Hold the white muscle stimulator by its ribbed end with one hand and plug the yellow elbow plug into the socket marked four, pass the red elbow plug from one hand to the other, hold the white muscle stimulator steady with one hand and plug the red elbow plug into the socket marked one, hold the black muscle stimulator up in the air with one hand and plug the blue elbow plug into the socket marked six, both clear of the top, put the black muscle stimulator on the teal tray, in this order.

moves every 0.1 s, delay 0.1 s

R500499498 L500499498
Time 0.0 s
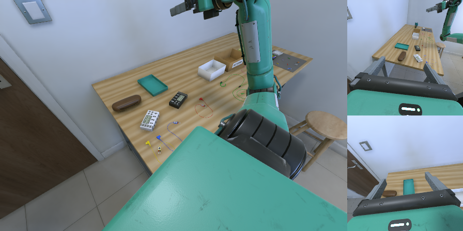C549 R510531398434537565571505570110e590592358 L386553309558533575577509437110e372601204

R500496498 L500497498
R500490498e500491500 L500491499e500492501
R501483498e500484499 L501483499e501484501
R501477498e500478500 L501476498e500478501
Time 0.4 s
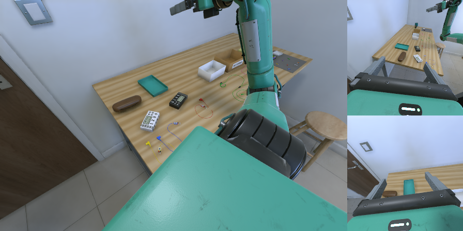C550 R509531398434537565571505570110e590593358 L386552309558533575577509437110e372602204

R501472498e502473502 L501473498e499476502
R500475499e501475501 L500476498e499478502
R500479499e501479500 L500479498e500480501
R500480498e500481500 L500480499e500481501
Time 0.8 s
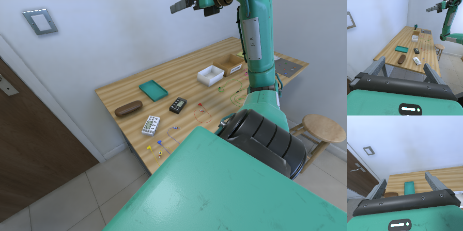C549 R510529398434537565572505570110e590591359 L386551309558533575577509437110e371601205

R500480498e500481500 L500480499e500481501
R500481498e500482499 L500482498e501482500
R500481498e500482499 L500481498e501481500
R500483498e499485498 L500484498e502483499
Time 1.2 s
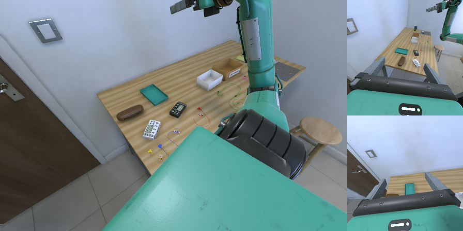C549 R510530398434537565572505570110e590592359 L386551309558533575577509437110e371601205

R500490498e499492499 L500491498e501490499
hold
hold
hold
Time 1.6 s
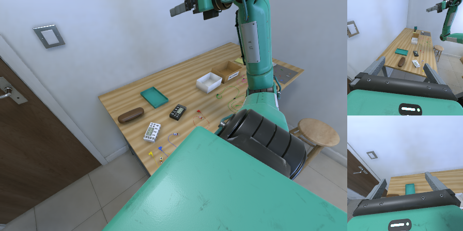C549 R509531398434537565571505570110e590593358 L386553309558533575577509437110e372601204

hold
R501498497501500500460 L501499498500500500460
R500501496502498499460 L504503499500502502460
R500506494503495499460 L509508500501504504460
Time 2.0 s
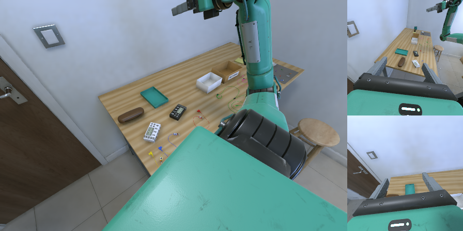C549 R510531398434537565571504570085e590593358 L386553309558534574576509436089e372601204

R499512489504492498460 L516515502501507506460
R498517485506489497460 L522521503500510509466
R498520483508487497477 L525525503500512511500
R498523481509485497500 L527528503500513511500
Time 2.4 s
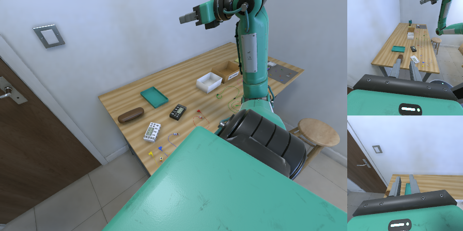C549 R509538394426535558561496579019e587602355 L394561310562540567566518427026e373603206

R498524481510484496500 L528529503500514512500
R498524481509484496500 L528529503500514512500
R498524480509485496500 L528529504500513512500
R498524480509485496500 L528530504500513512500
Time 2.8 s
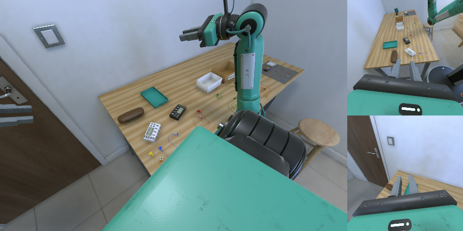C549 R508549386416531544540480590019e582618347 L406574313567552553546528415026e375604210

R499524480509484496500 L527530503501514512500
R499524480509484496500 L527529503501514512500e509504515
R499524480509485496500 L527529504500514512500e509503517
R499524481509485496500 L526529504500513512500e508501516
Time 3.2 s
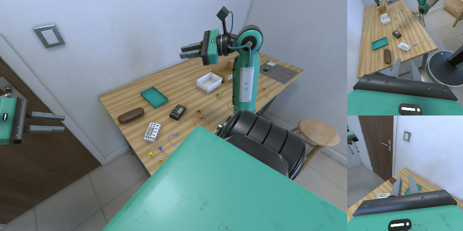C549 R507561377409531528516465592019e578629337 L418588315566564539520535409026e378606216

R499524481509484495500 L526529504500513512500
R499524480509484495500 L526528504500513512500
R500525480509485496500 L525528504500513512500
R500524481509485496500 L525528504501514512500
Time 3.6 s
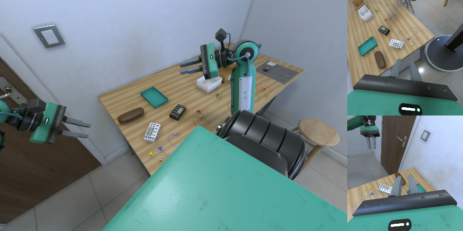C549 R507572369407534510492452587019e576636329 L430602318559576526495536407026e382607223

R500525480509484496500e514503480 L525529504501514512500
R500525480509484496500e520500479 L525529504500513512500
R501525480509485496500e517500482 L526527504500513512500
R501525481509485496500e521497483 L525528505501513512500
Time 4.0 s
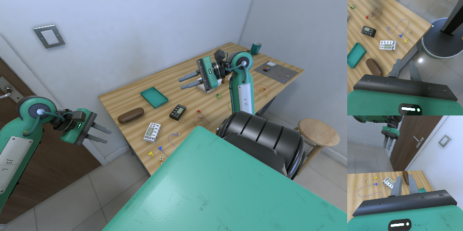C549 R507584361408539494469441575019e581639319 L441615321548586514469532411026e386606231

R501525481509485496500e518496485 L524529505501513512500
R501525480509484496500e518494487 L525528505501514512500
R501525481509484496500e521491488 L525527505500514512500
R501526481509485496500e517492490 L525528505500513512500
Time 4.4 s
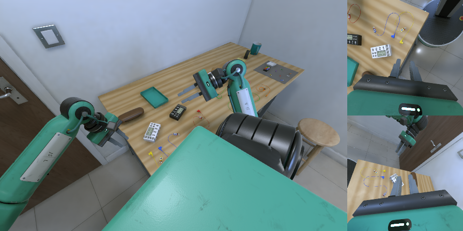C549 R507596353414547479450434556019e589638312 L452628324534594506445525420026e392605240

R502525482509485496500e520488492 L524527505501513512500
R501525482509485495500e520487494 L523526505501513512500
R502525482509485495500e517488496 L522525505501512511500
R502525482509485496500e520484497 L521524505501512510500
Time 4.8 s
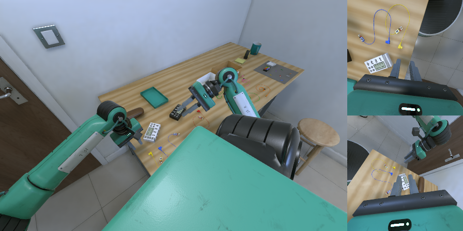C549 R507608346424556467435431533019e597633307 L462641327516599501426513433026e400604249

R502523483508486497500e517486498 L519521504501511510500
R502520485507487497500 L517518504500509509500
R501514489506491498500 L512513503500507506500
R500509493504494498500 L508508501501505503500
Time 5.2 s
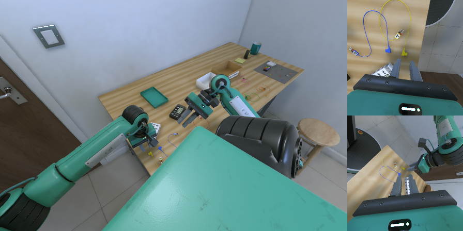C550 R508618339435564459427432510019e604629306 L470651329502600499416501446026e409602257

R500504495 L504503499
L501500499
L500499499500500500500
hold
hold
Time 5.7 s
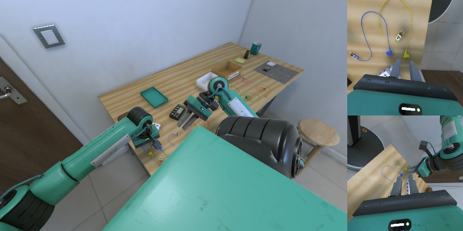C549 R508620338437565458426433506019e604628306 L472652330500600500414500448026e411602258

hold
L500498498
R500498498
hold
L501499498
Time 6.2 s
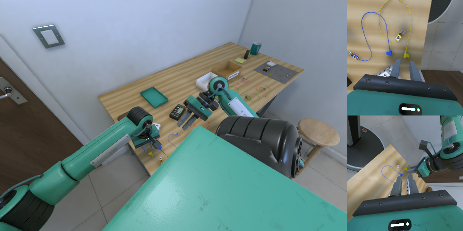C549 R508620338437565458426433506019e604628306 L472652329500600500414500448026e411602258

hold
hold
L499501499
L499503499
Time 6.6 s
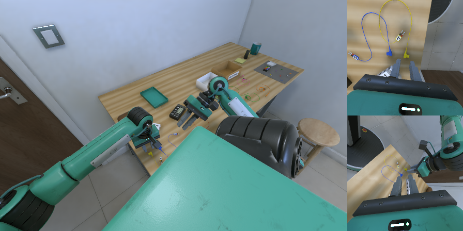C550 R508620338437565458426433506019e604628306 L472652329500600500414500448026e411602258

L499506499
L499509498501500501500
L499510498
L499509499
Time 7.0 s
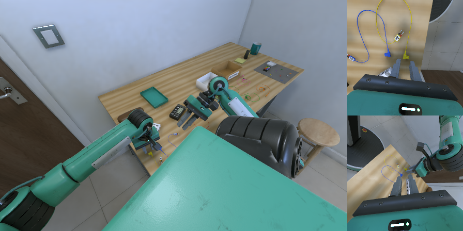C550 R508620338437565458426433506019e604628306 L471656329500600500414500448026e411603258

L500507499
L500506498
L500504498
L500502499
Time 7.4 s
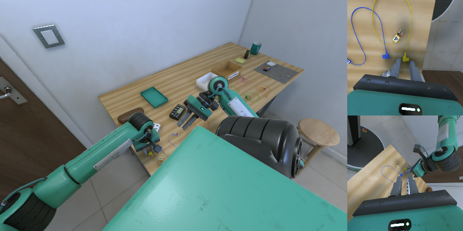C550 R508620338437565458426433506019e604628306 L471659329500600500414500448026e412605257

hold
hold
L500499499500500500474
hold
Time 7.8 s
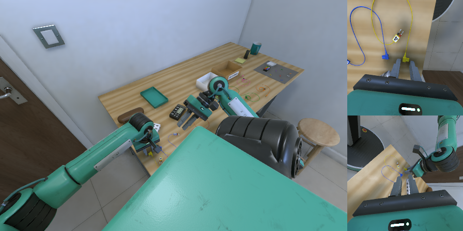C550 R508620338437565458426433506019e604628306 L471660329500600500414500448026e412605257

hold
hold
L500498499
L500495499
L500490498e501500501
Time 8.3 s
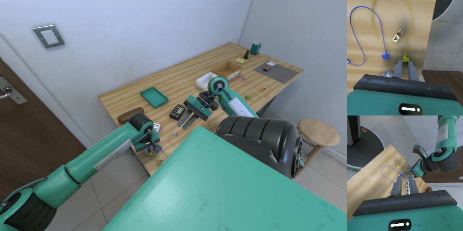C550 R508620338437565458426433506019e604628306 L471659329500600500414500448016e412605257

R499500498 L501485498500499499500
R498501498 L502482499499497499500
R497503499501500500500 L503482499497494497500
R496504499 L505486498495491495500
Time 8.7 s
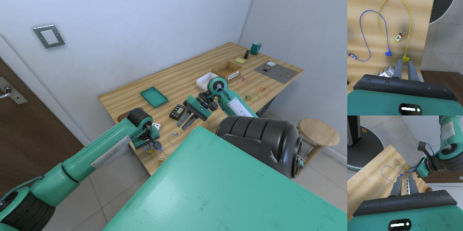C549 R507621338437566459426433506019e604628306 L472653329501600499416501446016e411603258

R495504498 L507490499493488494500
R495505497 L507494499492485494500
R496504497500501501500 L508495498493484493500
R496503497 L508495498493485493500e504503500
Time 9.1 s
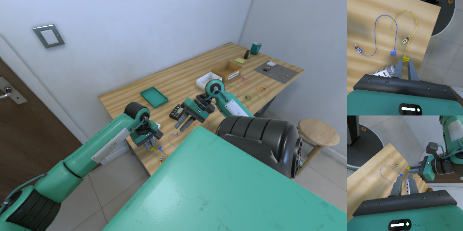C550 R505623337437566459426433506019e603629306 L475649329512599490429501430016e414604259

R496503496 L508495499493485492500e501497502
R497503496 L508494500492484492500
R497503497 L508494500492484493500
R497503497 L509495499493485493500
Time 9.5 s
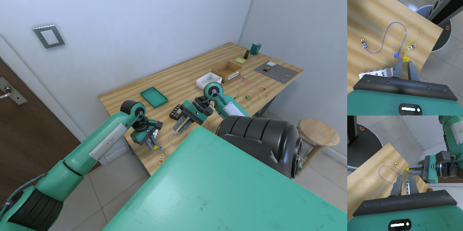C550 R503625336436565459427432506019e603630304 L478647329527595483448499414016e415605259

R496502496 L508494499493485493500
R496502496 L508494500493484493500
R496503496 L508494500493484492500
R497503496 L508494500492485492500
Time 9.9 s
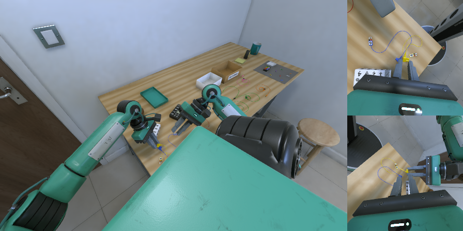C550 R502627335436565459427432506019e602631304 L482645330541589481470494405016e417608258

R497502496 L508495500492485493500
R497503496 L509495501493484493500
R496503496 L508494501493484493500
R496502496 L507493501492484492500
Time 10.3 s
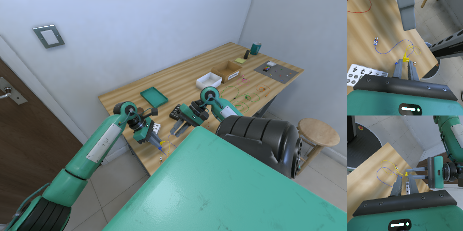C550 R500629334436565459427432506019e601632303 L486643331556581483492485401016e418613255

R496502497 L507494501492485492500e506514492
R497503497 L508495501493485493500
R497503497 L508494501493486494500
R497502497 L506494501494488494500
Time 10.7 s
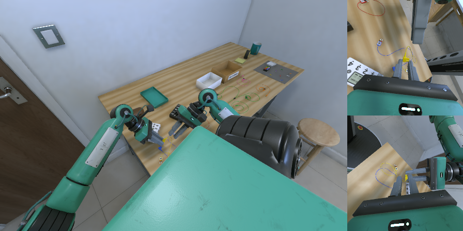C550 R499630333436565459427432506019e601632303 L489641332568572489513473405016e420618252

R498501497 L504496500496490495500
R499500497 L503497499498494497500
L502498499499497499500
hold
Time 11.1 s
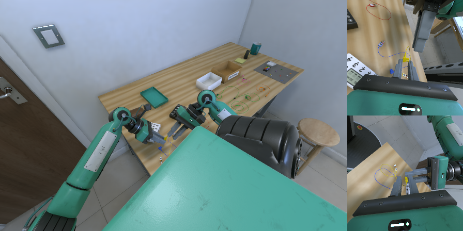C549 R498631333436565459427432506019e601633302 L491639332574567494523466409016e420622249

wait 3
R500499499
hold
R500500499
R498501500
R497502501
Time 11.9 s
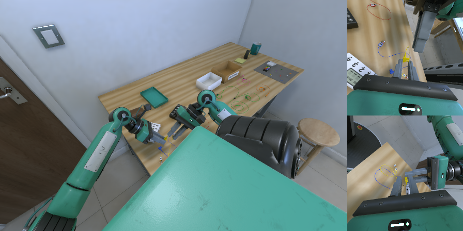C549 R498631333436565459427432506019e600633302 L491639332573568494524466409016e420622249

R495505503
R493508505
R492510505501501499500
R491509506
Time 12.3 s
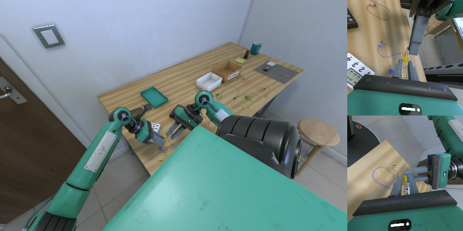C549 R495634334436565459427432506019e599634304 L491639332573568494524466409016e420622249

R492508505
R494507503
R495505501
R497503500
